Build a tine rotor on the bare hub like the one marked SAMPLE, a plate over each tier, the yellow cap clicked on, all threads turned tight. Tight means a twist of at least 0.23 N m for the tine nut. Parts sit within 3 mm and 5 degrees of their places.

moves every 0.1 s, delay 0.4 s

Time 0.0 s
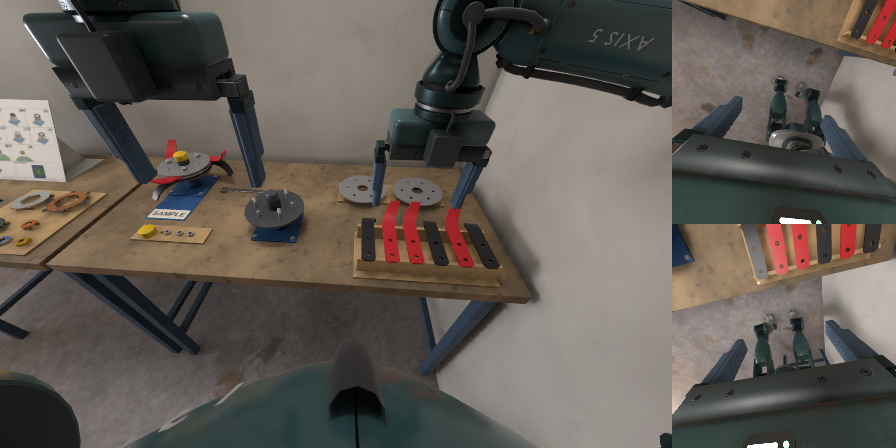C543 R531557322500600499600500494110e598513292 L464534303501600500600499494110e395493277

hold
B503502501
B512506505
B524513510
B535519515
B544524519
B550527522
B553529523
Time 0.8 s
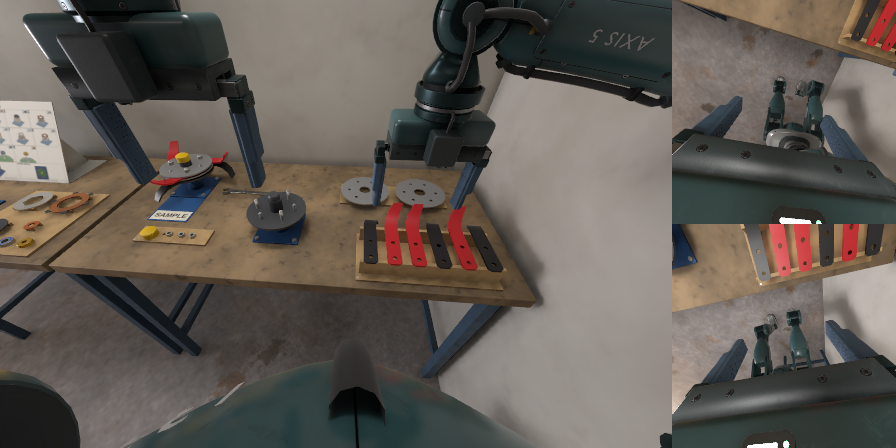C542 R531557322500600500600500494110e598513293 L464534303500600500600500494110e395493278

B554530523
B552529523
B547526521
B540522518
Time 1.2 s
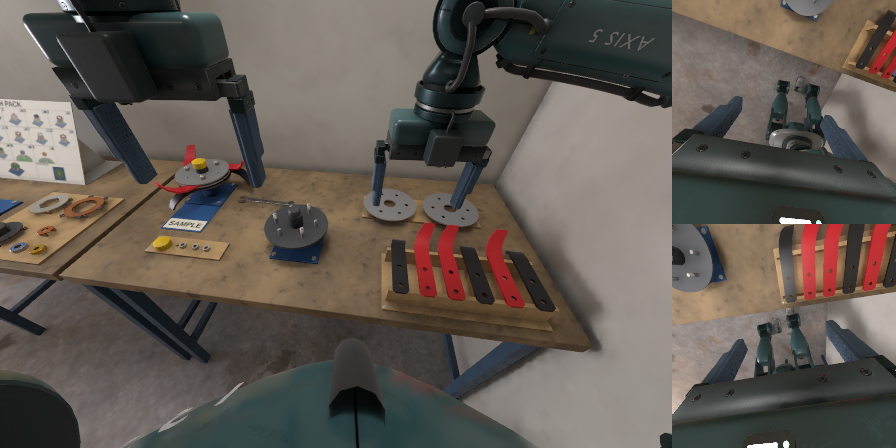C543 R531557322500600500600500494110e598513292 L464534303501600500600499494110e395493277

B531517514
B520511509
B508505503
hold
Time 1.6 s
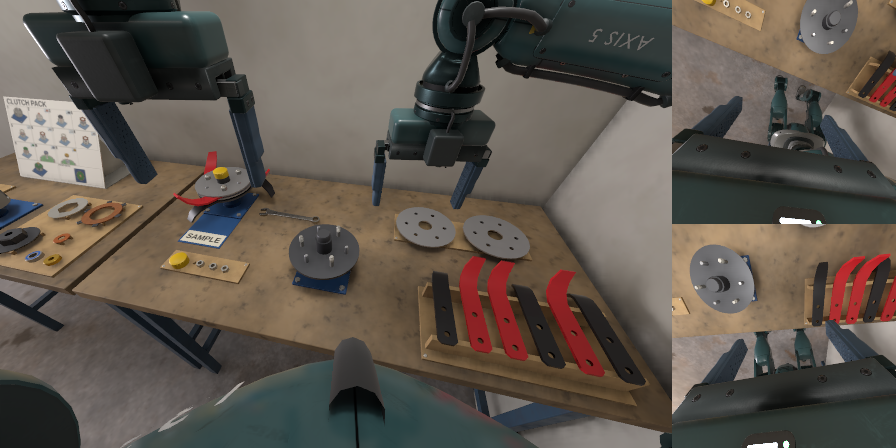C543 R531557322501600499600499494110e599513292 L464534303501600499600499494110e395493277

hold
hold
hold
hold
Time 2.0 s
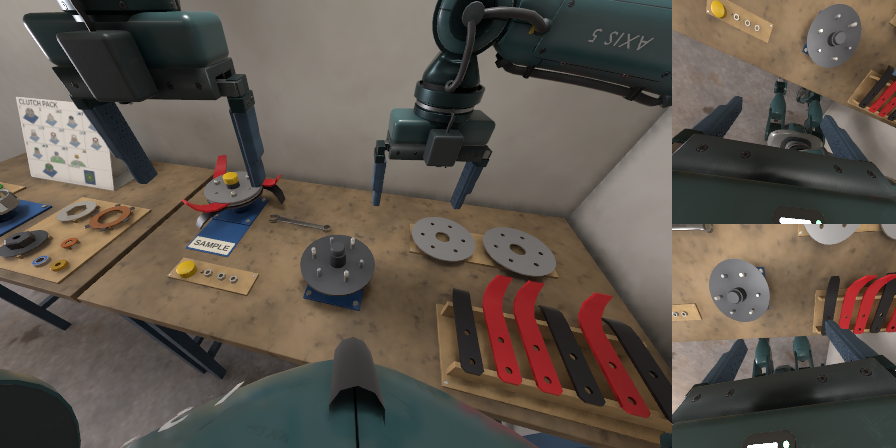C543 R531557322501600499600499494110e598513292 L464534303501600499600499494110e395493277

hold
R504508497500501500460 L497507504500498500500
R510518493500501500460 L492516510500494500500
R519532487500503500460 L485529519500489500500
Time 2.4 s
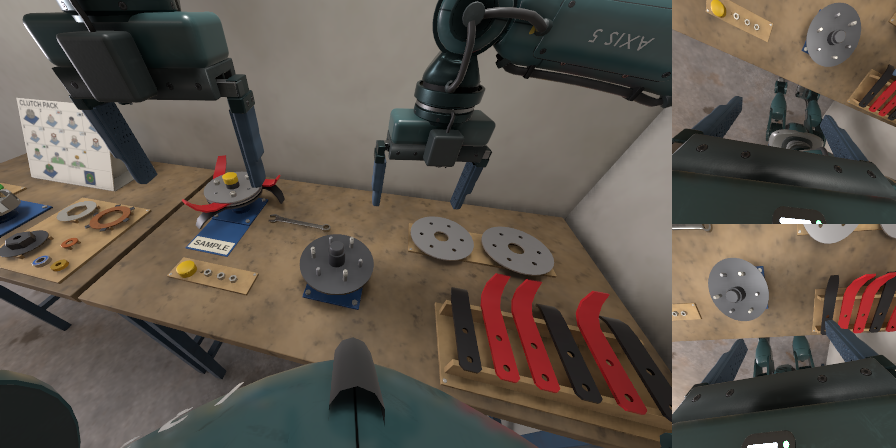C543 R531557322500600499600499494110e598513292 L464534303501600500600499494110e395493277

R526544482500504500460 L480540526500485500500
R531550479500504500460 L475547531500483500500e486521503
R534553477500505500466 L472550534501481500500e487521502
R535554475500505500500 L471551535501479501500e489523505
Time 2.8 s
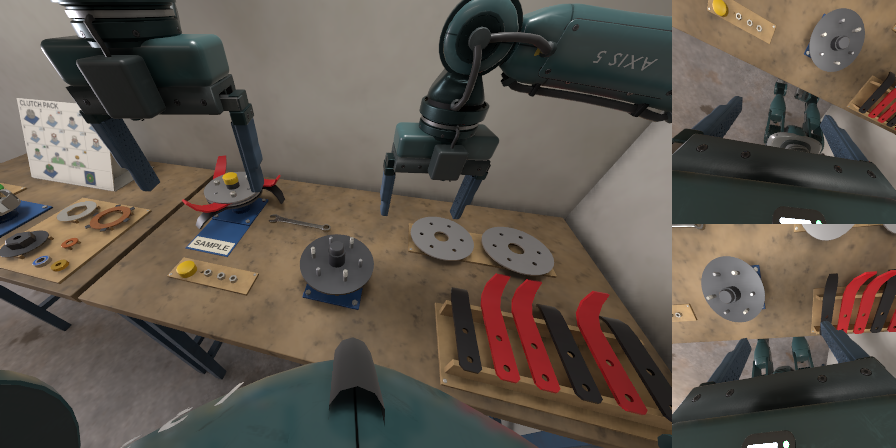C543 R535565319501600500600499491090e604517290 L461541307501600500600499503110e393496278

R535553475500505500500 L471551536501479501500e493522507
R533551478500505500500 L472551536501480500500e495520508
R529548480500505500500 L472551536501480500500e498520510
R521536485500503500500 L471550536501479500500e499526513
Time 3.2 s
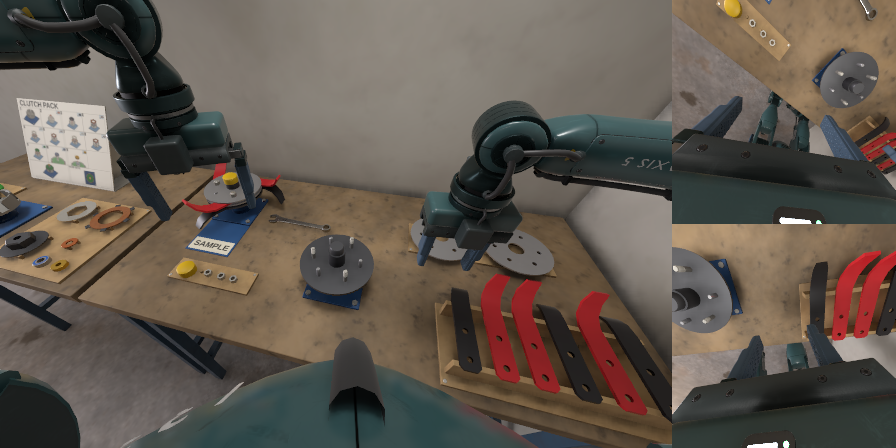C543 R550587309500600500599500484054e618529279 L449563321501600500595500531110e387506280

R513522491500502500500 L472550536500480500500e500528514
R506510496 L474548533500481500500
L477545530501483501500
L484533522501488501500
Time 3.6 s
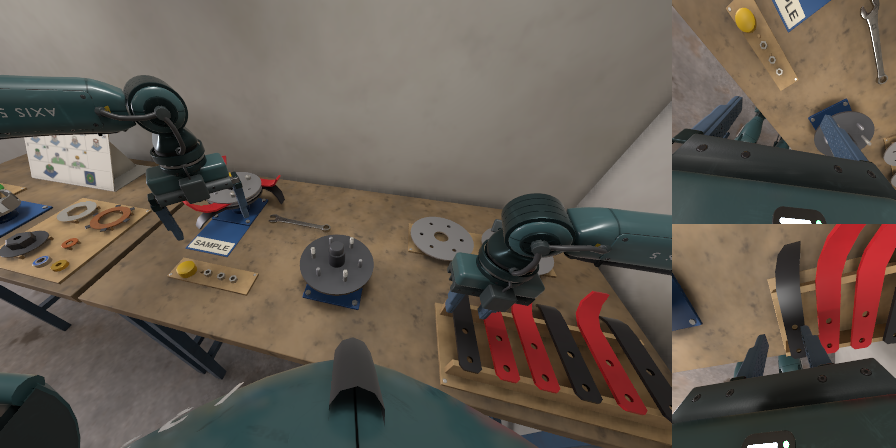C543 R562607300500600500598500478047e627538266 L437585336500600500581500559110e385516284

L490520514501493500500
L496509507501496500500
hold
hold
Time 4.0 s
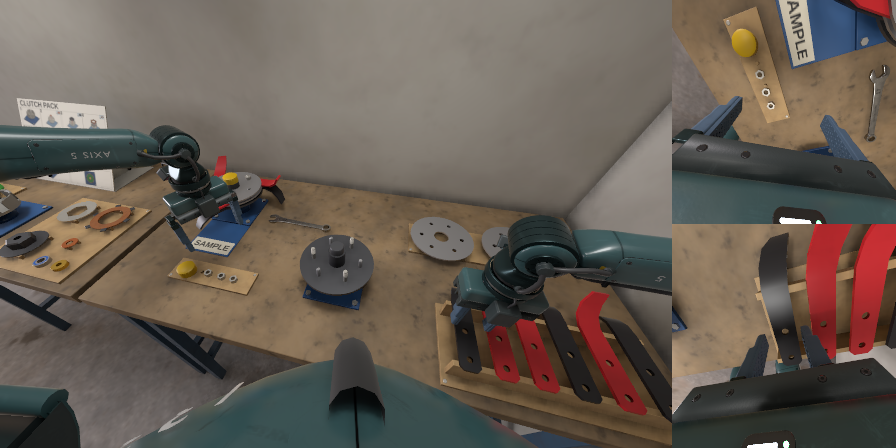C543 R564610299500600500597500477047e628539264 L427604348500600499564501576110e388525290

hold
hold
R500509500
R500518500 L500500500
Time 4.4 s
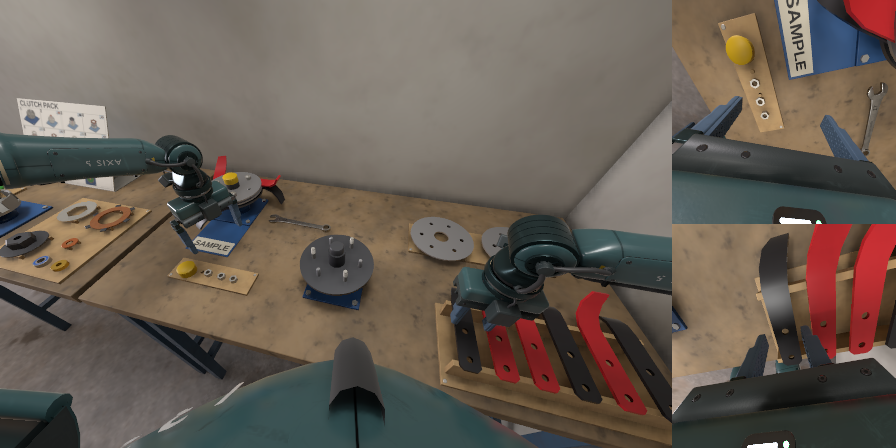C543 R563610299500600500597500477047e628539265 L426606350500600500562500579110e388526291

R501519499
R501515500
R500508500
hold
hold
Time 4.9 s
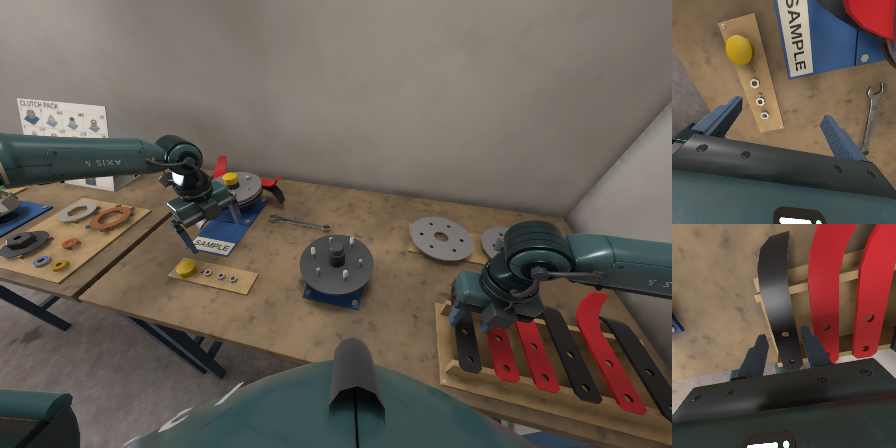C543 R564615299500600500597500477047e628541265 L426606350500600500562500579110e388526291

R500500500500500500460
R500500500500500500460
R500500500500500500460
R500500500500500500463
R500499500
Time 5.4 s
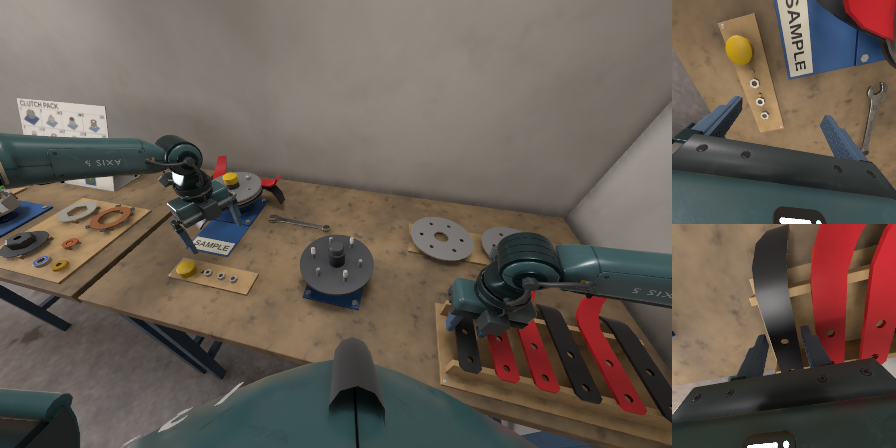C543 R564618299500600500597500477047e627542266 L426606350500600500562500579110e388526291

R500493500
R499484500
R494469503501499500500
R487458508501498500500e495482511 Le500501500
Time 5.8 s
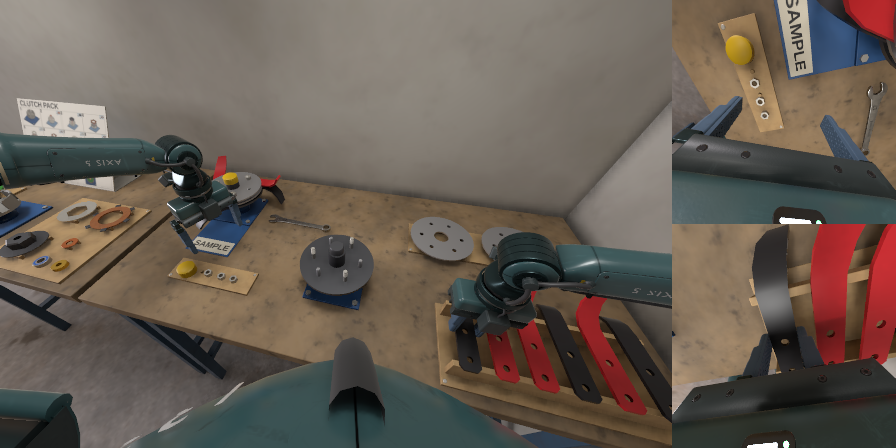C543 R564618299500600500597500477036e627542266 L426606350500600500562500579110e388526291

R473454515500495500500e485476527
R461457521500492500500 Le501497500
R453469525500490500500
R448481528500490500500
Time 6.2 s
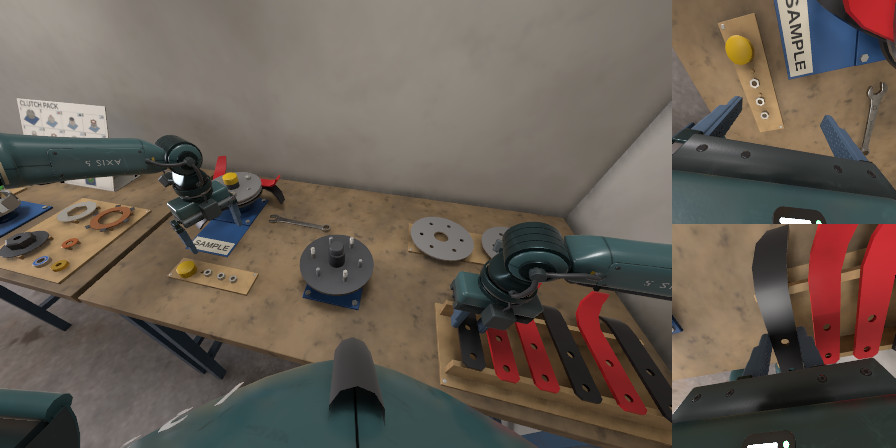C543 R562609300500600500598500478036e627538267 L426606350500600500562500579110e388526291

R446492528500490500500
R445497529501490501500
R445499529501489501500
R446500530501489500500
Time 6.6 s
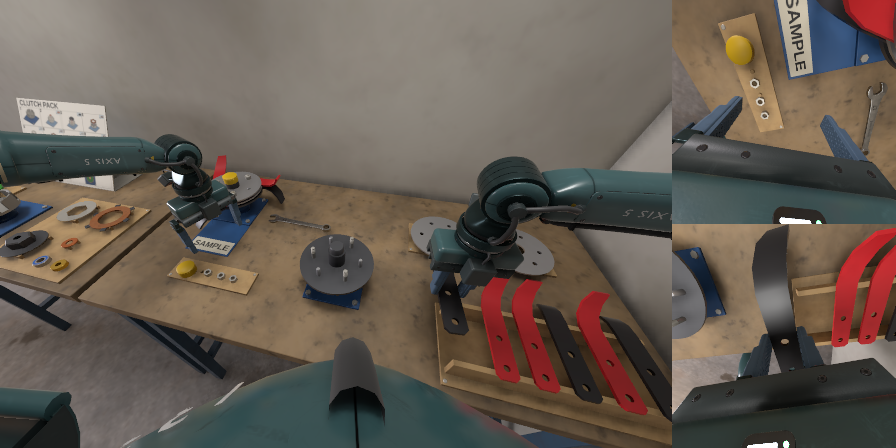C543 R544593309500600499600500490036e612529286 L426606350500600500562500579110e388525291

R446500530501490500500
R447500529501490501500
R447499529501490501500e445502514
R450500528501490500500e445501509
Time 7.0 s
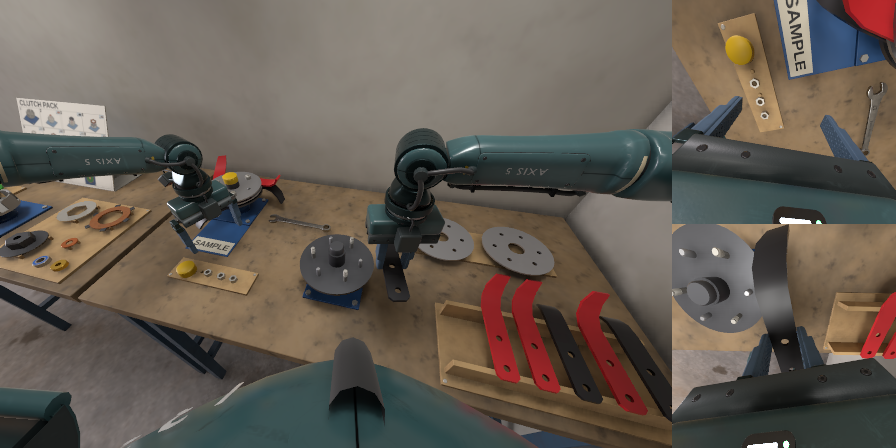C543 R521591322500600499600500506036e589530302 L426606350500600500562500579110e388525291

R458501524502492500500
R469505518502494501500
R483514512501496501500
R494522506
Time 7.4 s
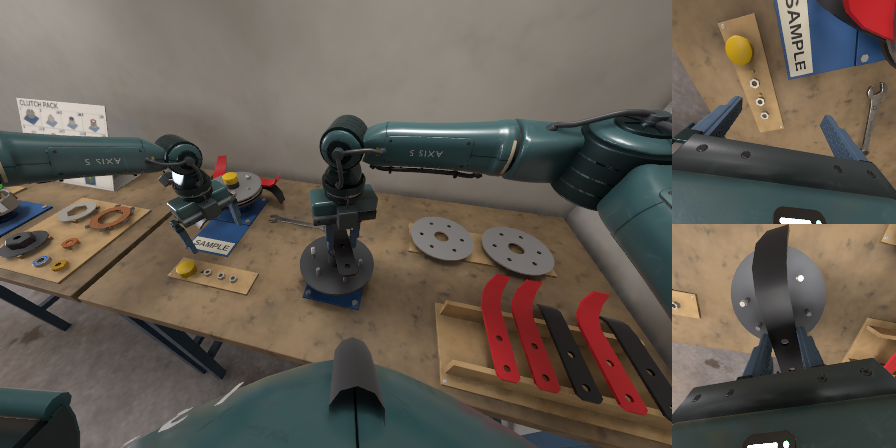C543 R497591334500600498598500521036e564531309 L426606350500600500562500579110e388525291

R499521503501500500500
R501515501
R501508501
R501504500
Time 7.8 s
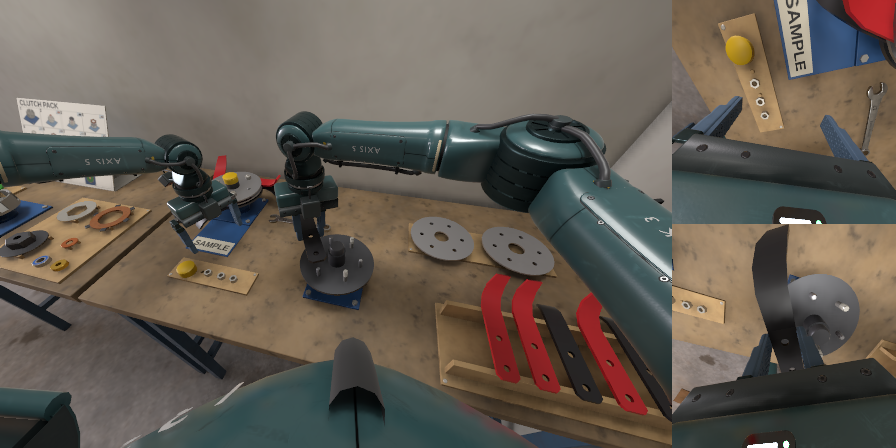C543 R486596340500600499596500529036e553535309 L426606350500600500562500579110e388525291

hold
hold
hold
R501499501
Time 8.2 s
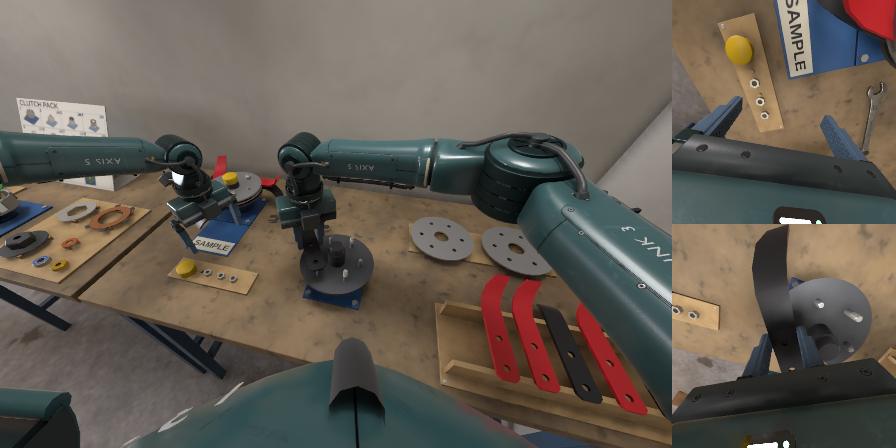C543 R485602341500600500596500529036e553537309 L426606350500600500562500579110e388525291

R503500502
R503501502500501500500
R501503501
R500504500
R500504500
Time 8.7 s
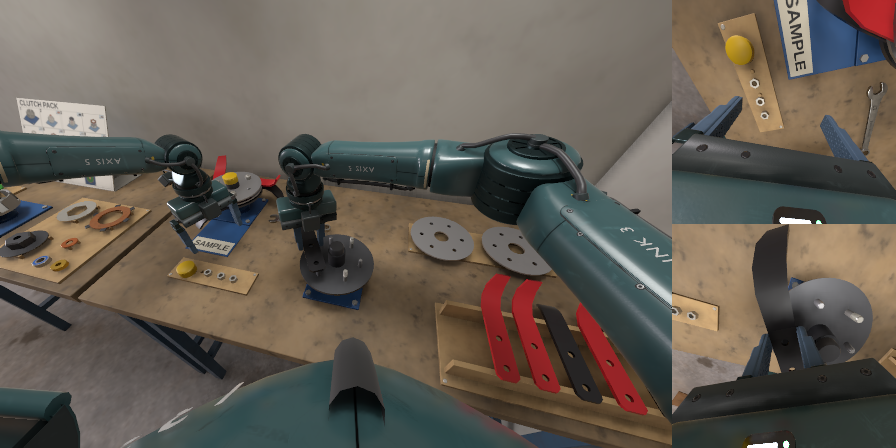C543 R486602341500600500596500529036e554538309 L426606350500600500562500579110e388525291

R500504500
R500505501
R500505500
R500504500
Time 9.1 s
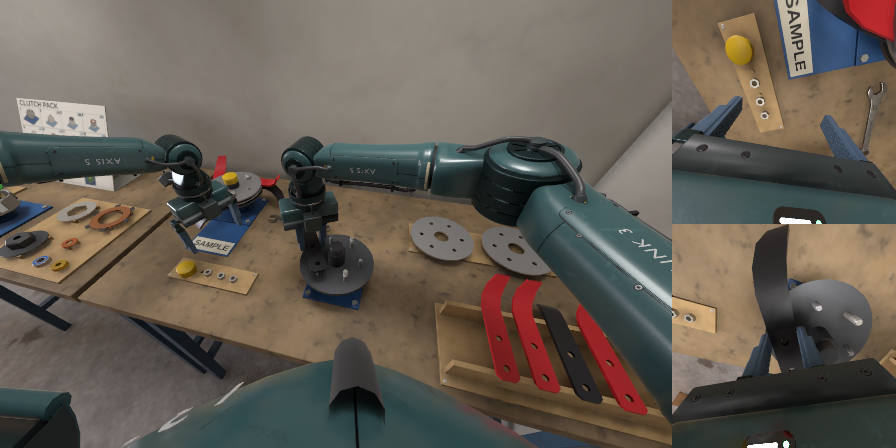C543 R486604341500600499596500528036e554539309 L426606350500600500562500579110e388525291

R500504500
R500504500
R500505500
R500505500
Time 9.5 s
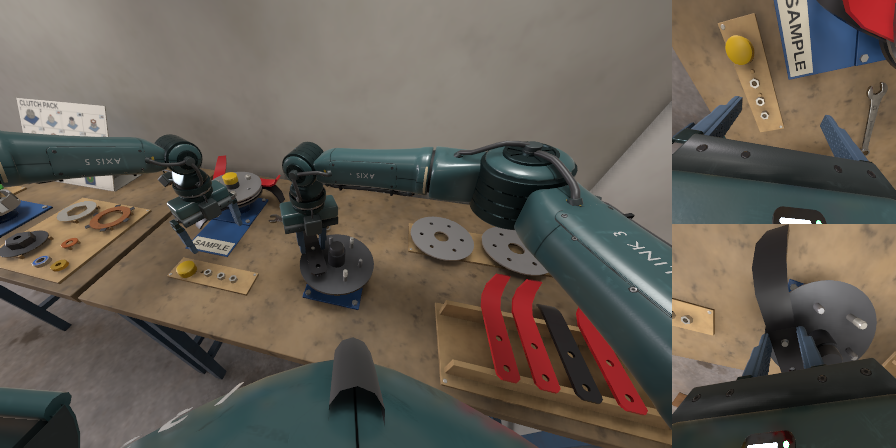C543 R486606341500600499596500528036e553540309 L426606350500600500562500579110e388525291

R500504500
R500504500
R500504500
R500504500
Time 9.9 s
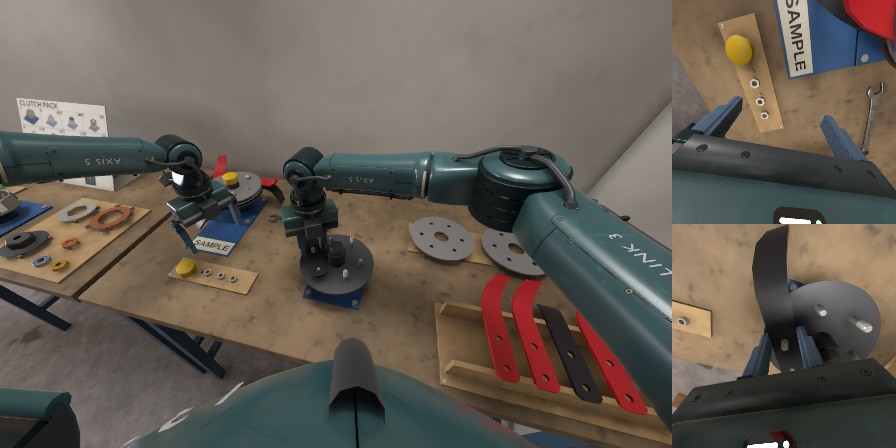C543 R487609341500600499596500528036e553541309 L426606350500600500562500579110e388525291

R500503500
hold
R500500500
hold
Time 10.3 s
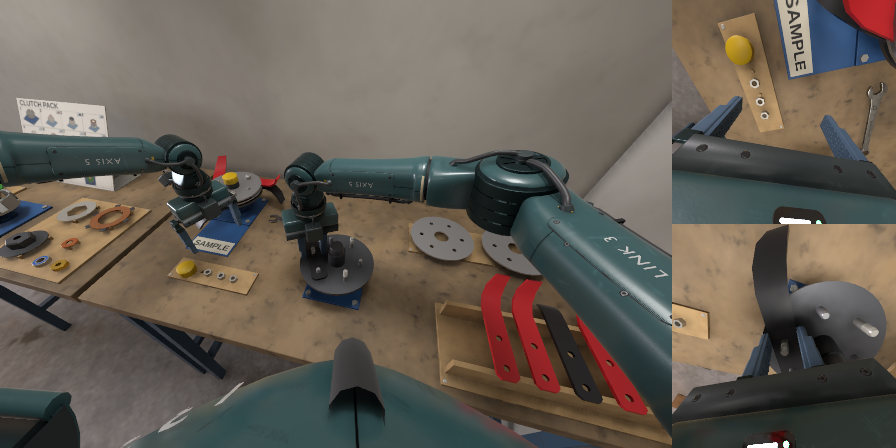C543 R487611341500600499596500528036e553542309 L426606350500600500562500579110e388525291

hold
R500501500500500500510
hold
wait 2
R500497500
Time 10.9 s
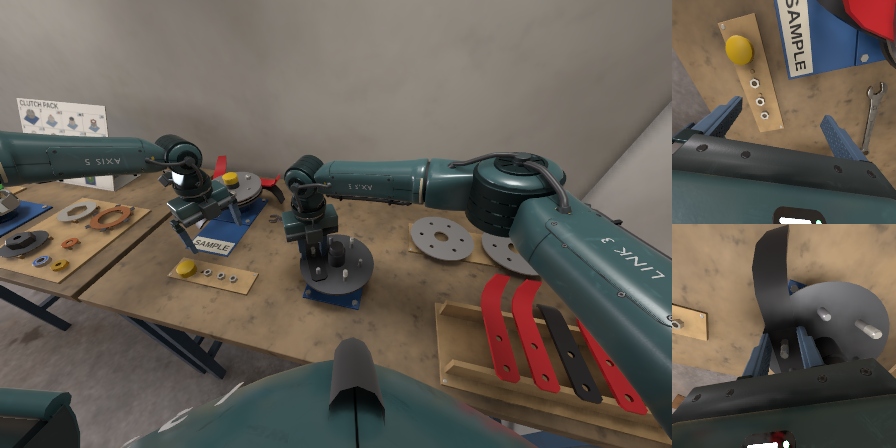C543 R487612341500600500596500528037e553543309 L426606350500600500562500579110e388525291

R501491500
R500478500
R500465500
R502460499
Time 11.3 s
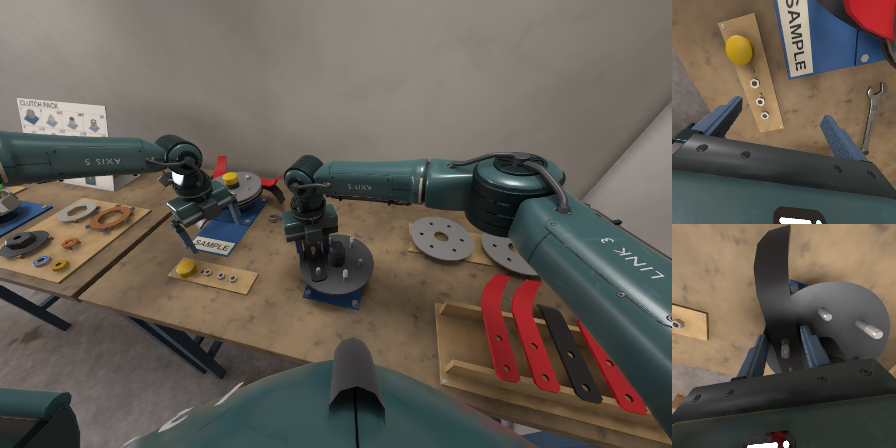C543 R486611341500600500596500528046e553542309 L426606350500600500562500579110e388525291

R508463497500501500500
R518472492500502500500
R531485486500504500500
R543495481500505500500
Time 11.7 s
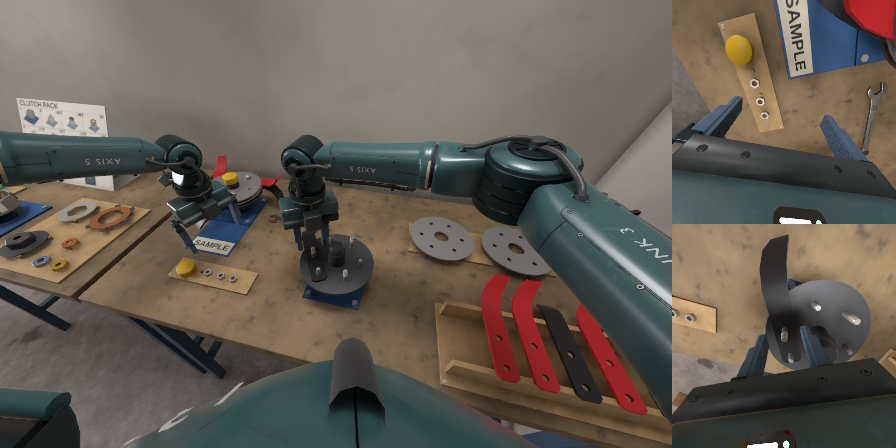C543 R487598341500600500596500528046e554536309 L426606350500600500562500579110e388525291

R551499479500506500500
R555501477499507500500
R555501476499507500500e555495480
R556501476500507500500
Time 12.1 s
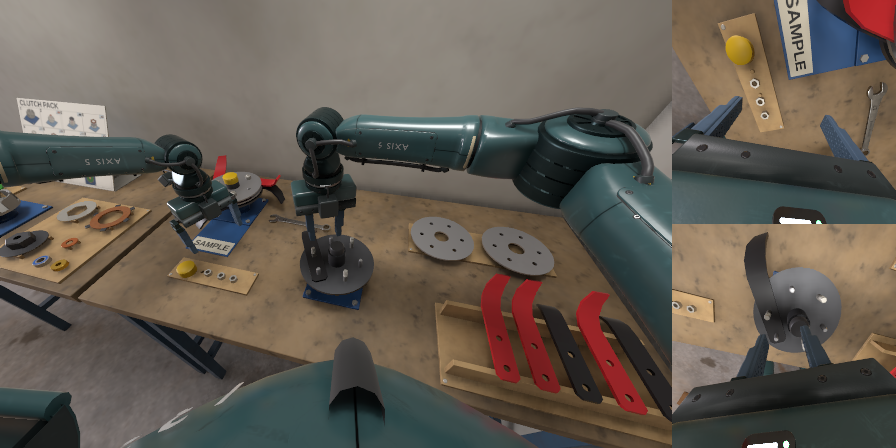C543 R499590336500600500597500523046e569531308 L426606350500600500562500579110e388525291

R555501476500507500500
R556502476499507499500
R556504476499507499500
R556507476499507499500
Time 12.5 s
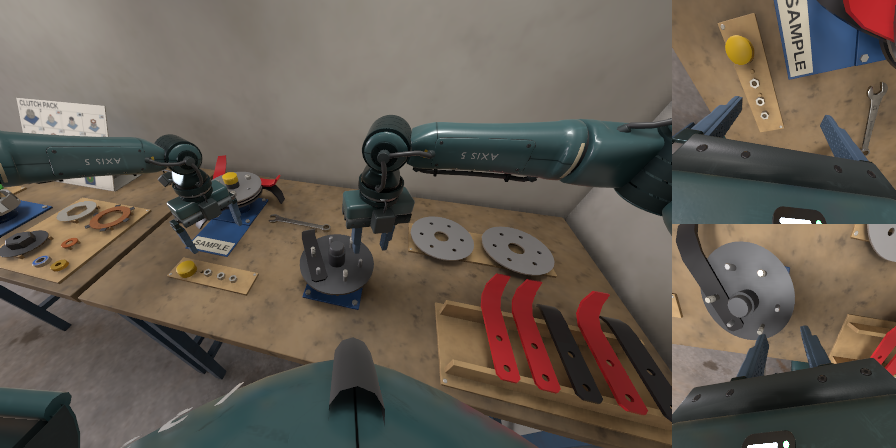C543 R523590326499600501599501513046e594529299 L426606350500600500562500579110e388525291

R556511476499507499500e543506452
R555514476500506500500
R555516476500507500500
R555519476499507499500
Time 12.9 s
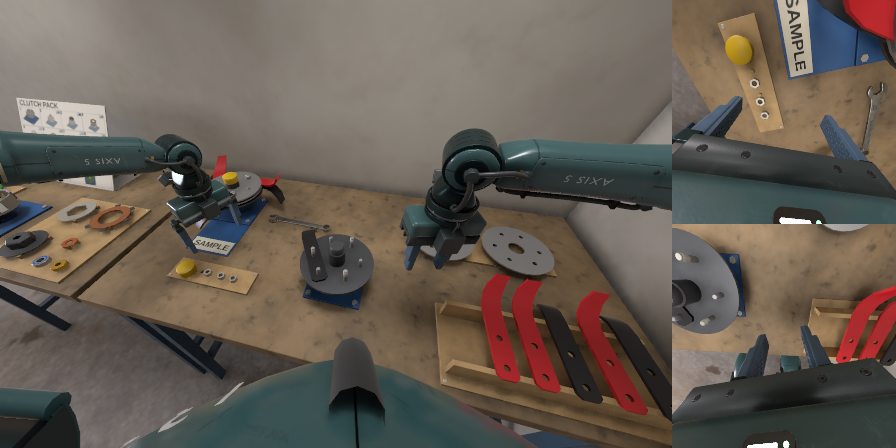C543 R547592315500600500600500502046e615531283 L426606350500600500562500579110e388525291

R555521476499507499500
R555520477500507499500
R555518477500506499500
R553515477500506499500
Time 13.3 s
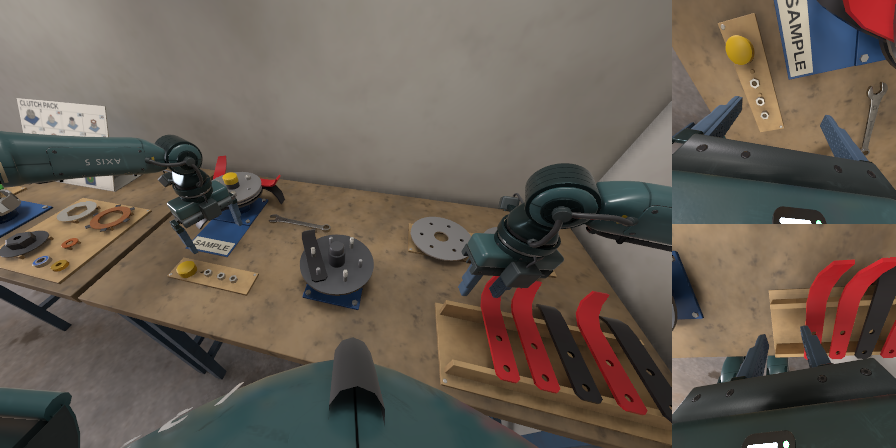C543 R571599305499600500600501492046e630536258 L426606350500600500562500579110e388525291

R549512479500506500500
R538509484500505500500
R526506489500504499500
R514503494e497503488
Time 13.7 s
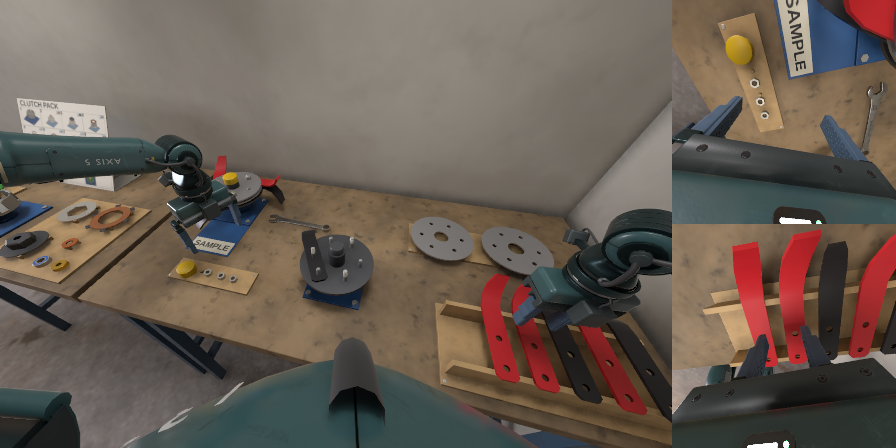C543 R595607294500600500598500482046e635540232 L426606350500600500562500579110e388525291

Re499504496
hold
hold
hold
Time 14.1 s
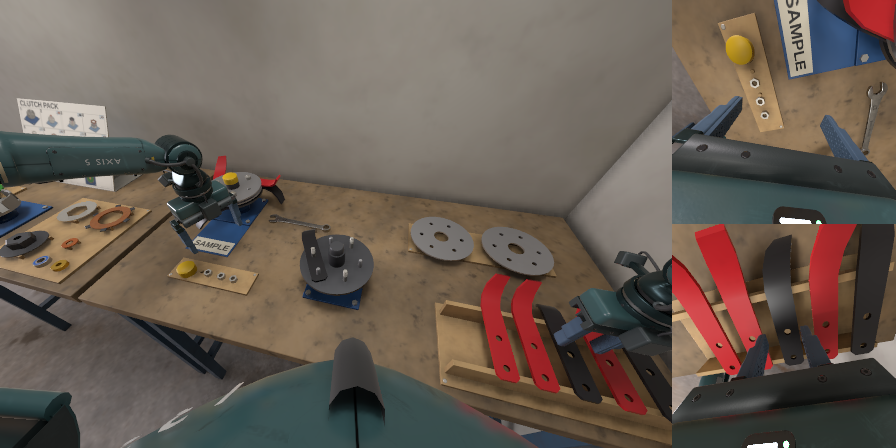C543 R607610289500600500597500477046e634541220 L426606350500600500562500579110e388525291

R499509500
R498519499
R499520499
R500515499
R500507500
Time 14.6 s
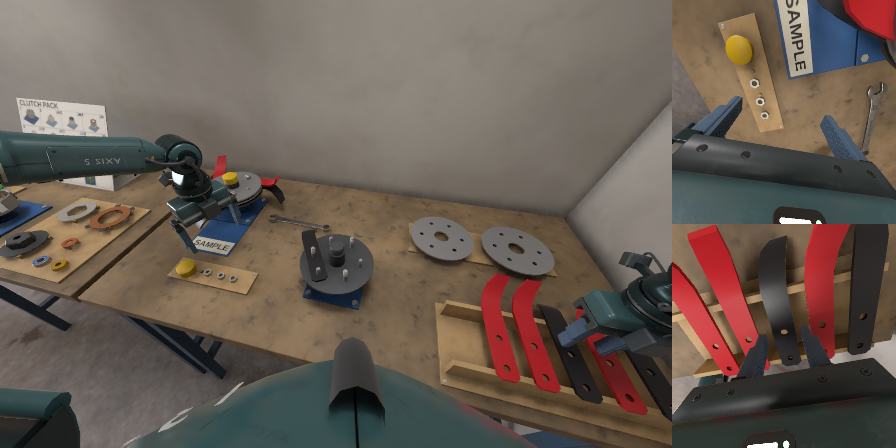C543 R608610289500600500597500477046e634542220 L426606350500600500562500579110e388525291

R500502500
hold
hold
R500500500500500500460
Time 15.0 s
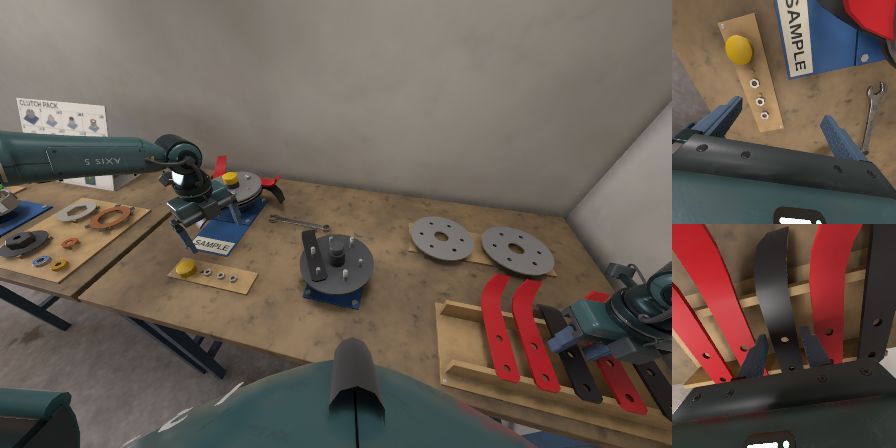C543 R607617288500600500597500477046e635541222 L426606350500600500562500579110e388525291

R500500500500500500460
R500500500500500500460
R500500500500500500464
hold
hold
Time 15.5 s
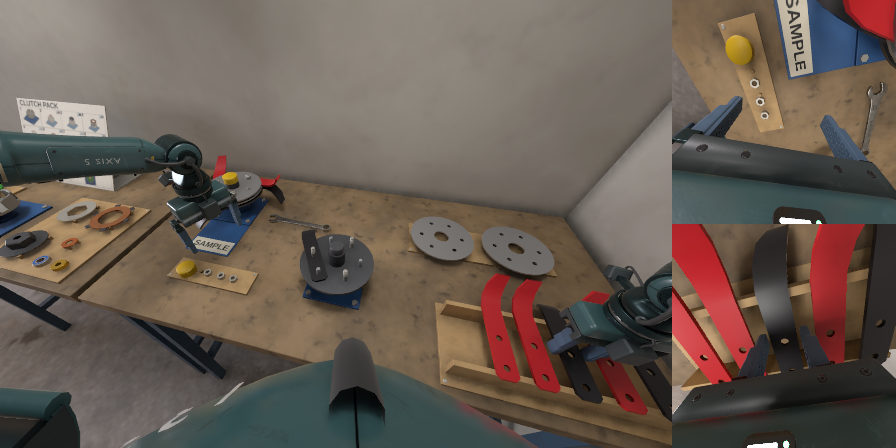C543 R607618288500600500597500477036e635541222 L426606350500600500562500579110e388525291

R500496500
R500490500
R500477501
R500464500
R497456501500502500500
R492455505500504500500
